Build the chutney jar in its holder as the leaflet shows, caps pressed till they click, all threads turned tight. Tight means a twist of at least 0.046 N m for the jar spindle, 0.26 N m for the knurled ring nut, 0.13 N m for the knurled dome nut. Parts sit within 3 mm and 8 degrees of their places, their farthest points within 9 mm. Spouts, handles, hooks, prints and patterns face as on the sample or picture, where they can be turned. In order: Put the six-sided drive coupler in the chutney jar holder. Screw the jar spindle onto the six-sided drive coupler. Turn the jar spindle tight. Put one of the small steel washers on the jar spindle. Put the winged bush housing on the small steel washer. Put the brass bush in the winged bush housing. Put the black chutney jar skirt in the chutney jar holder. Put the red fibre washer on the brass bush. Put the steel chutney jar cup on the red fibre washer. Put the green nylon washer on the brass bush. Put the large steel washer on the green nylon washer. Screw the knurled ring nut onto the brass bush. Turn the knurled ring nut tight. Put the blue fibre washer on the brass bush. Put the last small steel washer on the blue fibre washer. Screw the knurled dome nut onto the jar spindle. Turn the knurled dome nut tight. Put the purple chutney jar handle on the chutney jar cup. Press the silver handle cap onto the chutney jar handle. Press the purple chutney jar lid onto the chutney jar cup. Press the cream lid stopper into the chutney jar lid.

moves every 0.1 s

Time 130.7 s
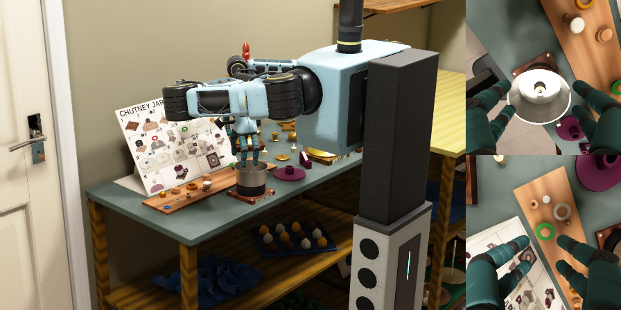C522 R504692784500600500542500409032t519476631i519524631m481524631r481476631e581639783 L509692734500600502467498594072t519542631i519454631m481456631r481545631e471629667

R500499497 L480499499500482500500t500488500i500511500m500512500r500489500
L480500499500482500500t500488500i500512500m500512500r500489500
R500499498 L480500499500481500500t500488500i500512500m500512500r500488500
R500499498 L481500499500481500500t500488500i500512500m500512500r500488500
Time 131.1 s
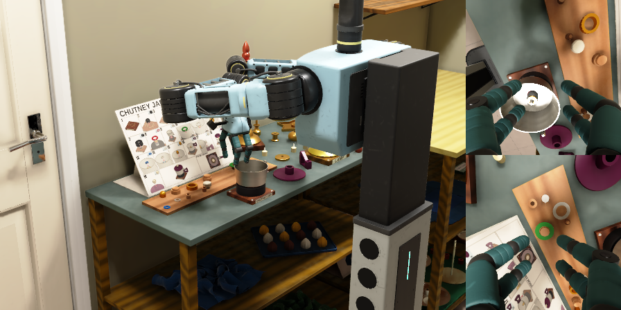C522 R504692783500600500542500409032t519476631i519524631m481524631r481476631e581639783 L503692734500600501448499586044t519527631i519467631m481470631r481533631e470629664

R500499498 L480500499500481500500t500495500i500512500m500512500r500488500
R500499497 L480500498499482500500t500495500i500511500m500506500r500489500
R500500497 L480499498499482500500t500497500i500506500m500505500r500494500
R500503497 L480499499500482500500t500498499i500502499m500502499r500498499
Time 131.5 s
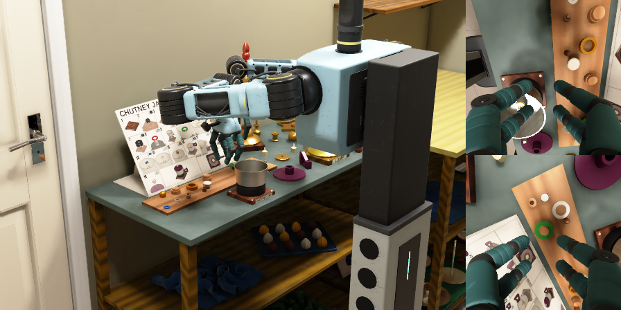C522 R503691783500600500542500409032t519476631i519524631m481524631r481476631e580639783 L496692734500600501432499573024t519519631i519479631m481479631r481520632e469629662

R500512498 L480499499500481500500t500494498i500508497m500510497r500492497
R500523498 L480500499500481500500t500499500i500502500m500502500r500498500
R500535498 L481500499500481500500
R501541498 L480500499500482500500
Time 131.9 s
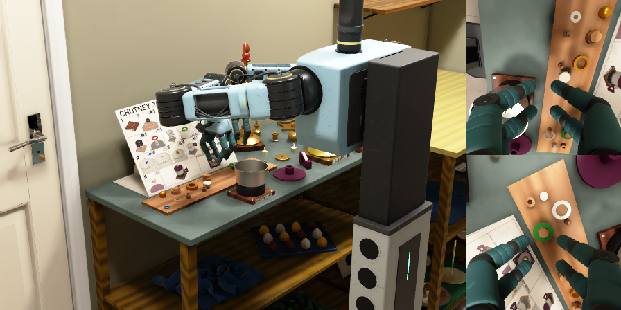C522 R503697782500600500543500409032t519476631i519524631m481524631r481476631e580641782 L489692733500600501418500558018t519517631i519483631m481484631r481517631e468630660

R501537499 L480499499500482500500
R501527498 L480499499500482500500m500499500
L481499499500482500500
R501506499 L480500499500482500500
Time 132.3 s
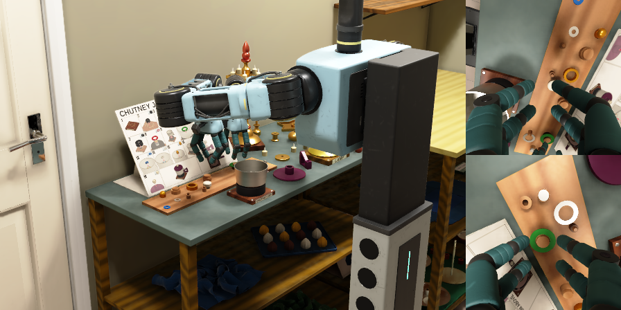C522 R503708782500600500542500409032t519476631i519524631m481524631r481476631e580645780 L483692733500600500408500540020t519518631i519482631m481482631r481518631e468630658

L480500499500481500500
L480499499500481500500
L481499499500482500500
L483499499500484500500
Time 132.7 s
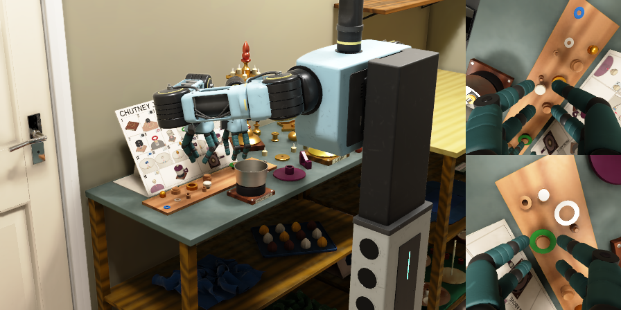C522 R503708782500600500542500409032t519476631i519524631m481524631r481476631e580645780 L476692733501600500402501520020t519518631i519482631m481482631r481518631e468630657

L487500499500488501500
L491499499500491501500
hold
hold
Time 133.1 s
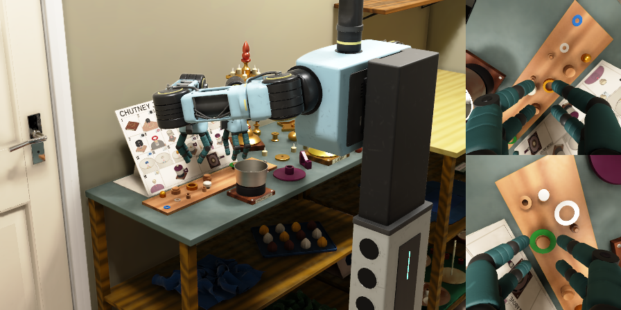C522 R503708782500600500542500409032t519476631i519524631m481524631r481476631e580645780 L473692733500600500400500509020t519518631i519482631m481482631r481518631e467630656

hold
hold
R501503500
R501506500500500499500
R501513500
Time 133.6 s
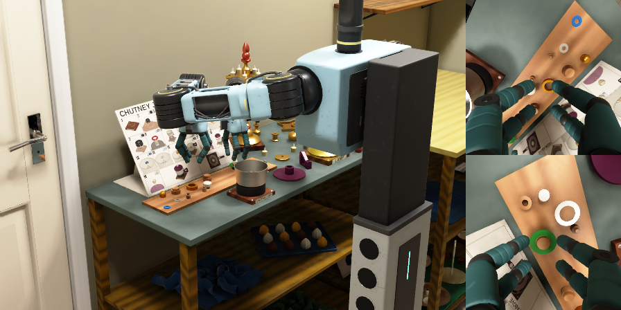C522 R503709782500600500542500409032t519476631i519524631m481524631r481476631e579645780 L472692733500600500400500508020t519518631i519482631m481482631r481518631e467630656

R501517500
R501517499
R501513499
R501508499
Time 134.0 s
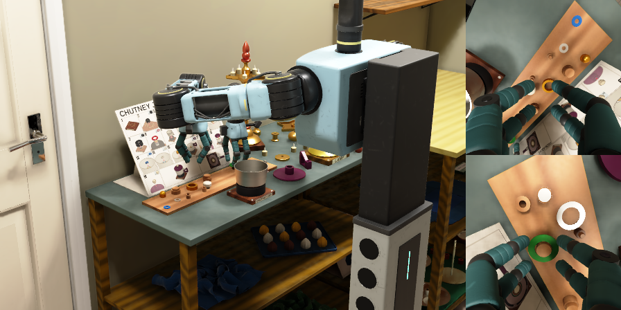C522 R503714782501600500542500409032t519476631i519524631m481524631r481476631e578647778 L472692733500600500400500508020t519518631i519482631m481482631r481518631e467630656

hold
hold
Rt500505500i500494500m500495500r500505500
Rt500511500i500488500m500489500r500511500
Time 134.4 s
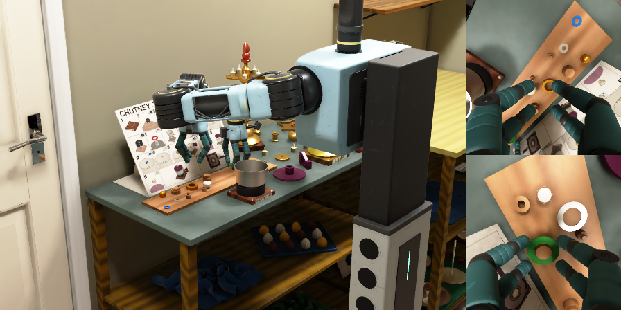C522 R503715782501600500542500409030t519477631i519523631m481523631r481477631e578647778 L472692733500600500400500508020t519518631i519482631m481482631r481518631e467630656

Rt500509500i500492500m500491500r500508500
Rt500503499i500494498m500495499r500505499
Rt500506498i500489496m500490497r500510497
hold
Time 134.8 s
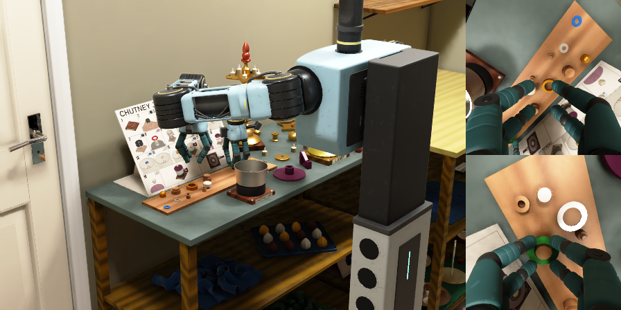C522 R503715782501600500542500409015t519484630i519515630m481516631r481484631e578647778 L472692733500600500400500508020t519518631i519482631m481482631r481518631e467630656

hold
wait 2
R501497499
R501495499
R501492499
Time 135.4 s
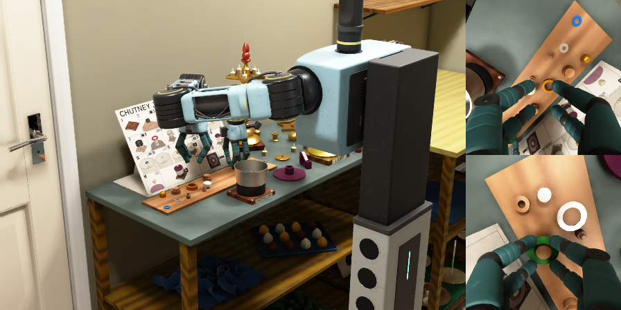C522 R503715782501600500542500409014t519485631i519515631m481516631r481484631e578647778 L472692733500600500400500508020t519518631i519482631m481482631r481518631e467630656

R501490499
R502482497
R503475493
R506467480
